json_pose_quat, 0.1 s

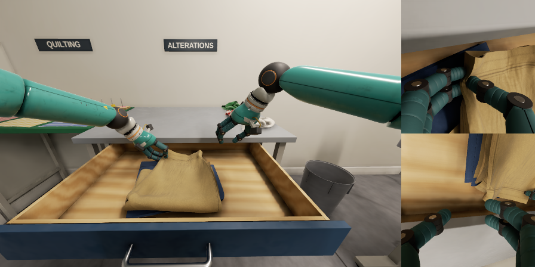R 635 -101 795, 35 34 -87, -29 93 25, 44, tips 0 -31 146, 12 30 147, -12 30 147. L 680 153 691, 29 -52 -81, -28 -85 44, 0, tips 0 6 141, 12 -11 145, -12 -9 145. Base. Head 0 23. Camera 195 0 1001, 92 0 -39, 0 -100 0
{"right": {"position": [0.635, -0.101, 0.795], "rotation": [0.203, -0.118, 0.960, 0.153], "gripper": 0.044, "thumb": [0.000, -0.031, 0.146], "index": [0.012, 0.030, 0.147], "middle": [-0.012, 0.030, 0.147]}, "left": {"position": [0.680, 0.153, 0.691], "rotation": [0.254, 0.945, -0.101, 0.179], "gripper": 0.000, "thumb": [0.000, 0.006, 0.141], "index": [0.012, -0.011, 0.145], "middle": [-0.012, -0.009, 0.145]}, "base": [0.000, 0.000, 0.000], "head": [0.000, 0.400]}

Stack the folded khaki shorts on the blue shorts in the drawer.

{"right": {"position": [0.635, -0.101, 0.794]}, "left": {"position": [0.679, 0.170, 0.692], "rotation": [0.257, 0.945, -0.072, 0.187], "thumb": [0.000, -0.011, 0.132], "index": [0.012, 0.007, 0.137], "middle": [-0.012, 0.006, 0.137]}, "head": [-0.002, 0.400]}
